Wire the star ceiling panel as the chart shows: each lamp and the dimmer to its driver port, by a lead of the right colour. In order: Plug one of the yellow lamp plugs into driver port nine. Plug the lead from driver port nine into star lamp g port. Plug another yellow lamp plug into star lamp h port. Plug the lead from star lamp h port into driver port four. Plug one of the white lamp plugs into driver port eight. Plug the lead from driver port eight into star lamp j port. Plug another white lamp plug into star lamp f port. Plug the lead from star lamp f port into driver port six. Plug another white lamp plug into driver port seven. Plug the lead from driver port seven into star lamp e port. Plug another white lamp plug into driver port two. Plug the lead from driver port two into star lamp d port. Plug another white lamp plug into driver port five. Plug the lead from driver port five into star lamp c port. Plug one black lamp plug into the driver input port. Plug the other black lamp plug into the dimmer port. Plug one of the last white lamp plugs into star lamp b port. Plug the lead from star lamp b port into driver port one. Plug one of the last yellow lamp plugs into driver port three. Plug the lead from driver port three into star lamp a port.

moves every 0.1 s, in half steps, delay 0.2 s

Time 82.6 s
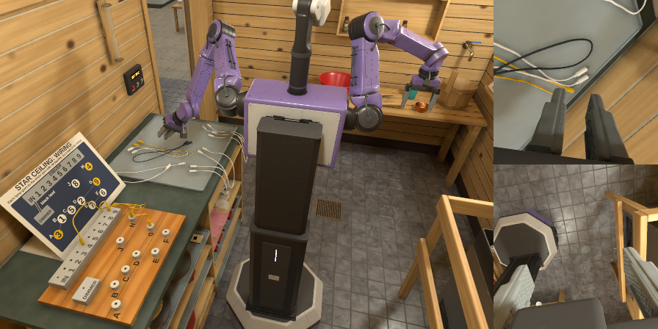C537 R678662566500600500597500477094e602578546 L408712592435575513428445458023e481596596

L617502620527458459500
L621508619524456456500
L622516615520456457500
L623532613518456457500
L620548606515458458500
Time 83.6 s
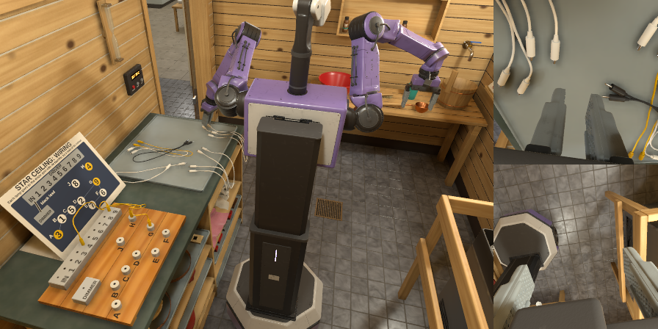C537 R678662566500600500597500477094e602578546 L453724635474596509453496412023e504601598

hold
hold
hold
hold
hold
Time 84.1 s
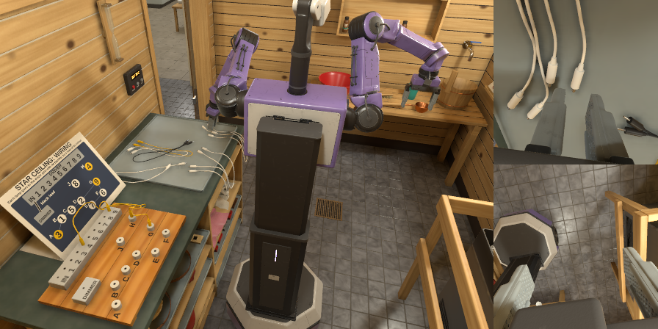C537 R678662566500600500597500477094e602578546 L457732639479597509458500409023e502608602

L498518502508502512500
L496532501513504523500
L494538501517506532500
L494532501519506535500
L494528501517506534500
L494528501517506532500
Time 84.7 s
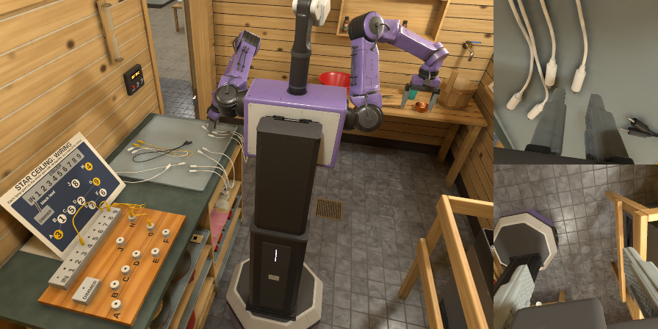C537 R678662566500600500597500477094e602578546 L457736639468593516456501410023e507613604

L496530501514504528500
L496534501510504521500
L498532502505502513500
L498528500
L500518500
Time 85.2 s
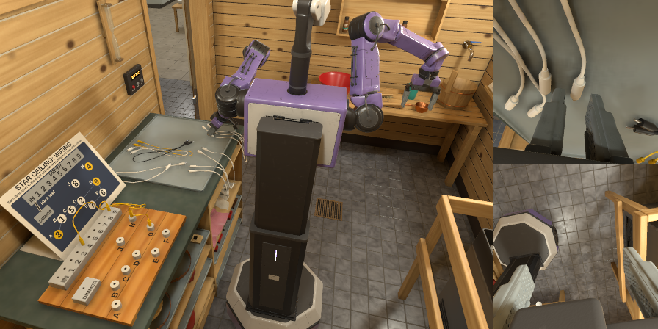C537 R678662566500600500597500477094e602578546 L456742639452584526453500411023e515621604

hold
hold
L500504498500500500477
hold
hold
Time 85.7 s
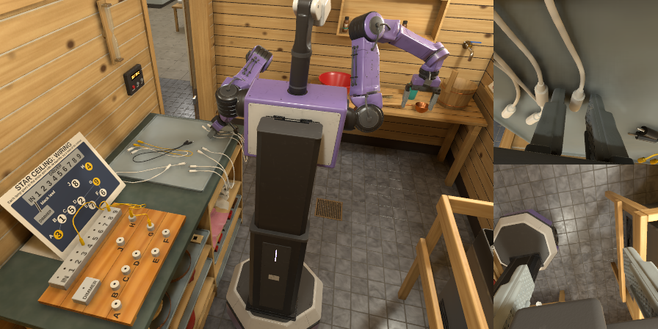C537 R678662566500600500597500477094e602578546 L455745640449582527453500412023e517626604

hold
hold
hold
hold
L500492500
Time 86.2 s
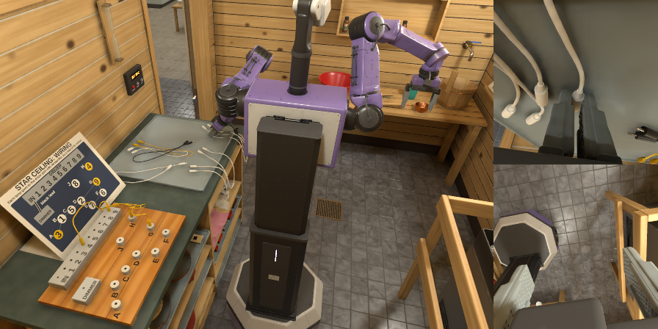C537 R678662566500600500597500477094e602578546 L456745639449581527453500412011e517626604

L496474499
L482442490496504501500
L464414476490510506500
L438400454481518510500
L414400436475524513500
L394410422470530516500
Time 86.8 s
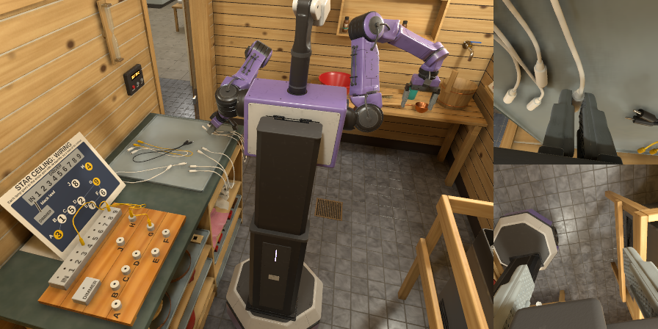C537 R678662566500600500597500477094e602578546 L453738638449582527451498413011e516619603

L386422414466532517500
L381432408463536519500
L380442404461536520500
L381454398459538520500
L380466394459538520500
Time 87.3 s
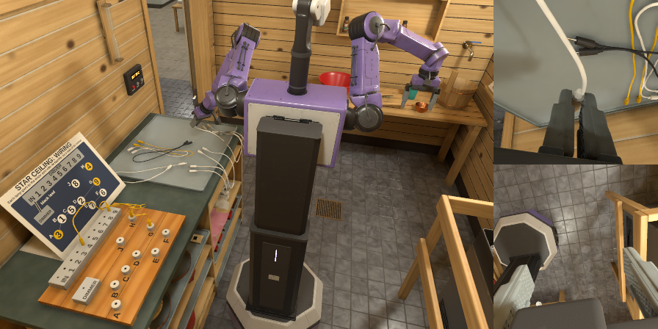C537 R678662566500600500597500477094e602578546 L433719623445581521435475428011e502601599

L381478388457540519500
L385488382453540518500
L389494379451542518500
L395498372449542517500
L402498366447544517500
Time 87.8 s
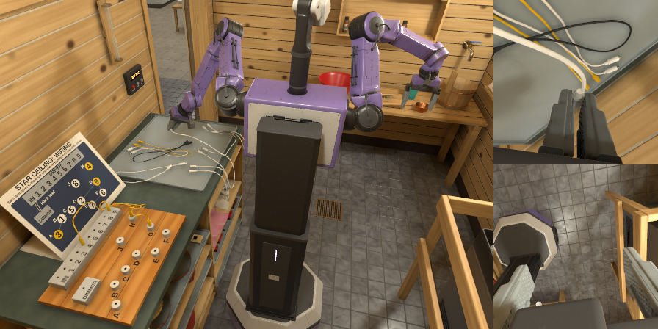C537 R678662566500600500597500477094e602578546 L408712601440579514424449460011e484597597

L410498359445544517500
L422498354443546516500
L431498350441544516500
L446500345440544513500e443606528
L457498343438544511500e442620522
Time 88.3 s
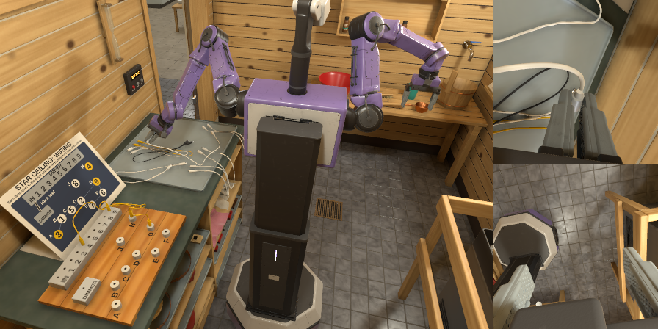C537 R678662566500600500597500477094e602578546 L387712571433574504427433512011e467610603

L470498338438544511500e434624510
L481496336439542509500
L493494335439540509500
L501486336439538507500
L510464342441536506500
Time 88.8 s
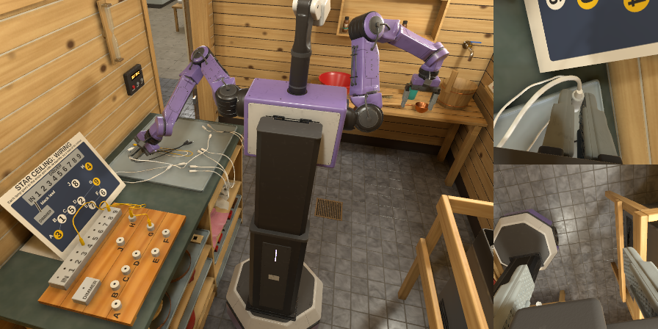C537 R678662566500600500597500477094e602577546 L380712542428569496441442557011e457630605

L515448350446534504500e426580445
L520460355446532503500e421564431
L523490358446530503500e411548411
L523534366450528503500e406534395
L522566380454524502500e412520388
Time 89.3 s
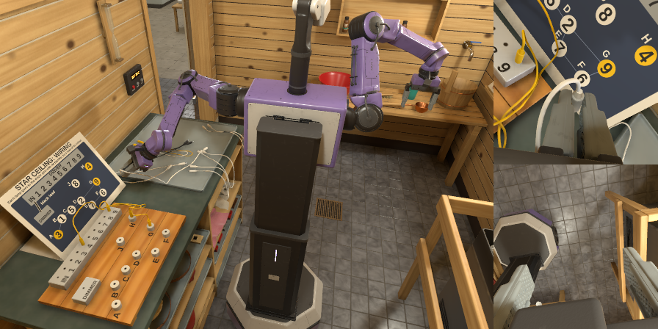C537 R678662566500600500597500477094e602577546 L382706506423562487464474590011e438653592

L517572412467516501500e432508401
L513562441478510499500e453498426
L508540471e474494459
L505520489494502499500e487494477
hold
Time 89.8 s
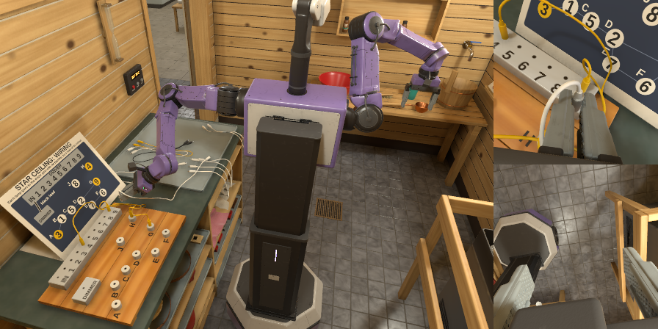C537 R678662566500600500597500477094e602578546 L385716487420557483477497597011e425656575

hold
hold
hold
L473508494
L446516486
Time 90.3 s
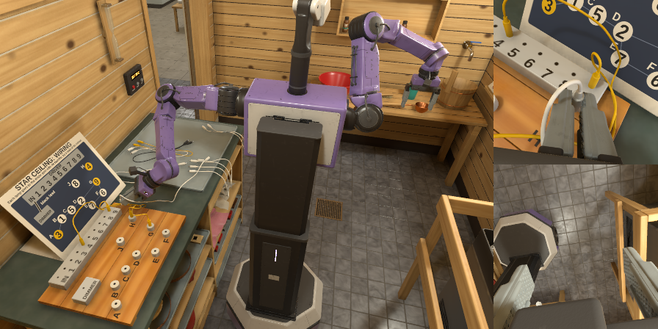C537 R678662566500600500597500477094e602578546 L386719485420557482478500598011e423655572

L426524482
L426526482
L434524483498500500500
L446522486
L459518491
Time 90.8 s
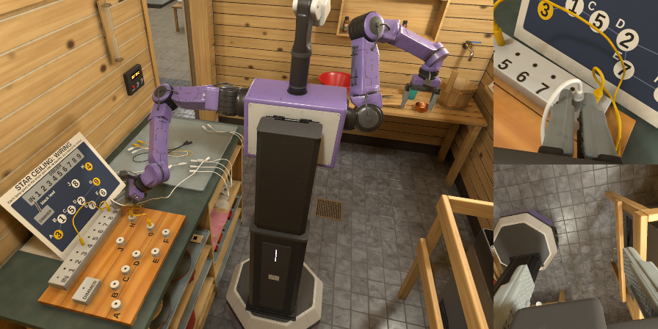C537 R678662566500600500597500477094e602578546 L375723483420557482478499598011e420653566

L469516493
L482516496
L491516496500500498500
L498516500
L500516500
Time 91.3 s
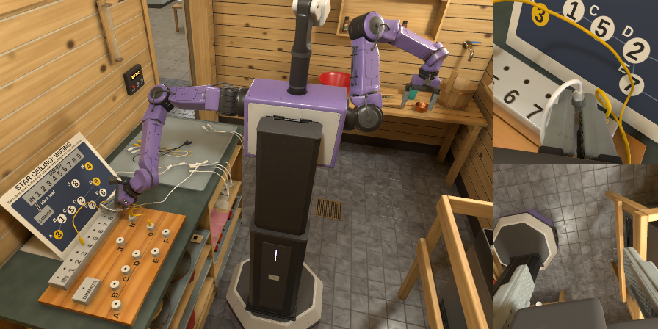C537 R678662566500600500597500477094e602578546 L367727481420557482478500598011e418651561

L500516500
L500516500
L498518500
L498522502500500498500
L498528502
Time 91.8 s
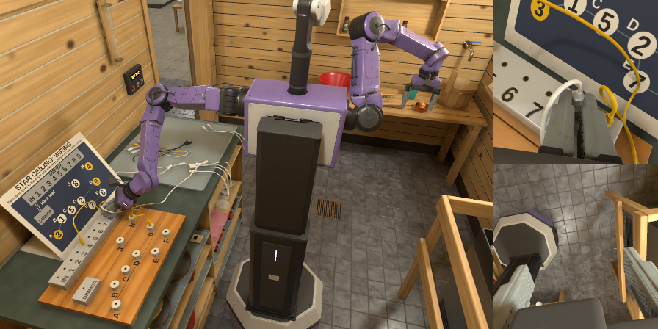C537 R678662566500600500597500477094e602578546 L367729481421558482479500598011e417649558

L496530501501498496500
L496530501
L496526501
hold
hold
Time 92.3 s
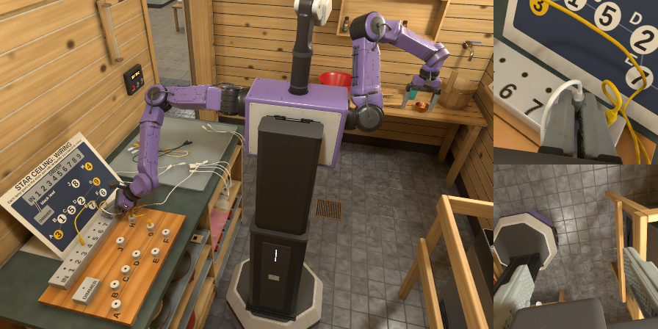C537 R679662566500600500597500477094e602578546 L367731481421558483479500598011e416648556

hold
L498514502
L498506502500498498500
L500502502500498500500
L500498502
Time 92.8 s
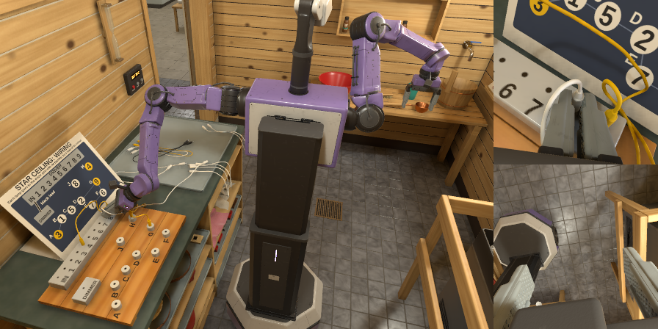C537 R679662566500600500597500477094e602578546 L367731481420558482479500598011e416648556

hold
hold
hold
hold
L500500500
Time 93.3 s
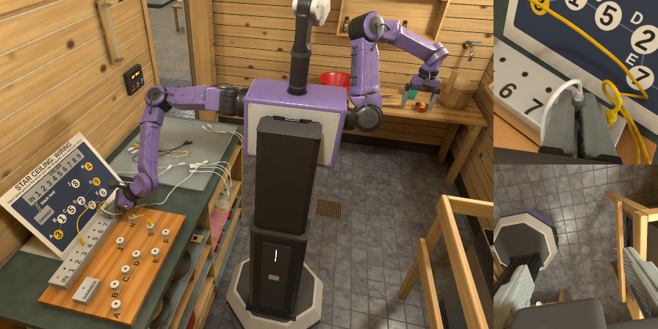C537 R678662566500600500597500477094e602578546 L367731481421559482478501598011e417649558

L500502500500500502510
L500504500500500502506
hold
hold
L502500502
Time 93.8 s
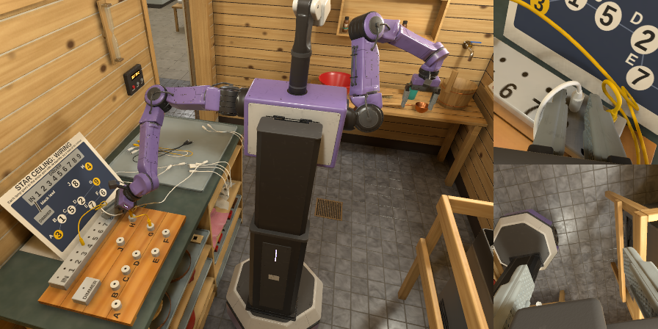C537 R678662566500600500597500477094e602578546 L367731481421558482478501598017e417649557

L515490505
L533476507
L557458510
L575444514500500502507
L578442517
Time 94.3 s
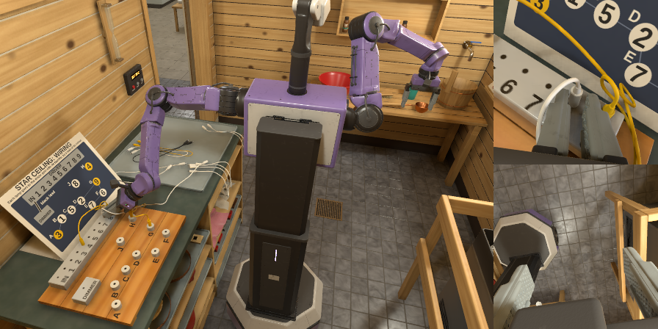C537 R678662566500600500597500477094e602578546 L370730482421558482478500598017e419651562

L570448515
L545464510
L524482503
hold
hold
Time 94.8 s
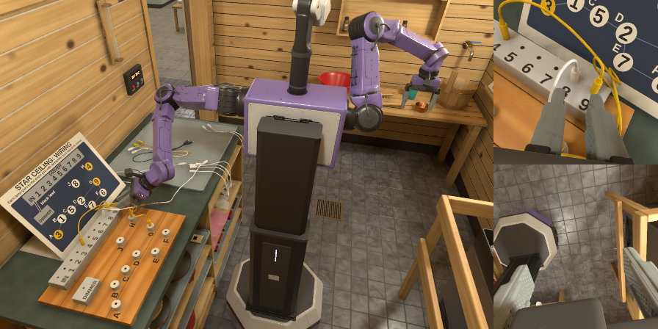C537 R678662566500600500597500477094e602578546 L383720484420558482478501598024e423655571

hold
L500500500
L500490500
L500476500
L500448500
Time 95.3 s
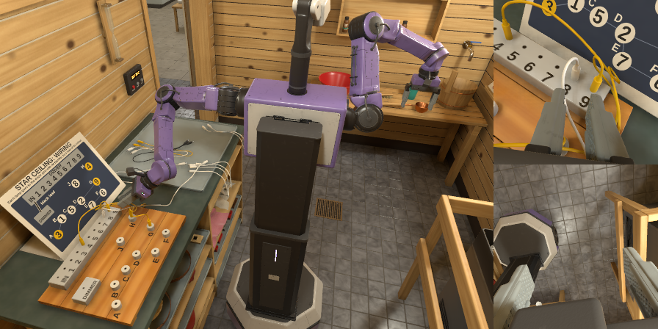C537 R678662566500600500597500477094e602578546 L384719484420558482478500598024e423655572

L500418500e517506526
L500406500
L500414502
L500440502
hold
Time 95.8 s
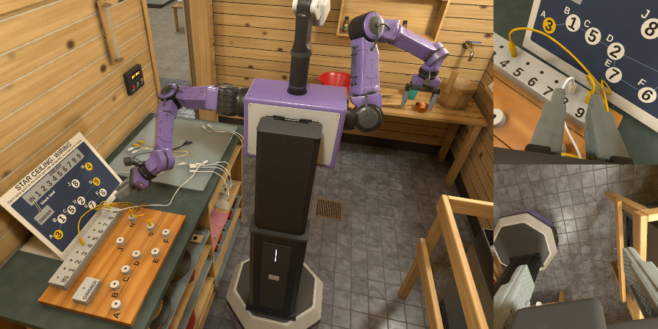C537 R678662566500600500597500477094e602578546 L384705484420558482478501598024e426657577

hold
L498496500
hold
hold
B499500500
B491500500
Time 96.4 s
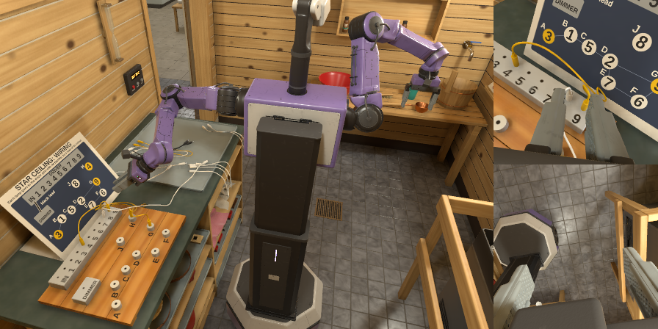C537 R678662566500600500597500477094e602578546 L384701485420558482478500598024e427657578

B476500499
L499502494 B461500500
B452500502
B449500501
B453500500
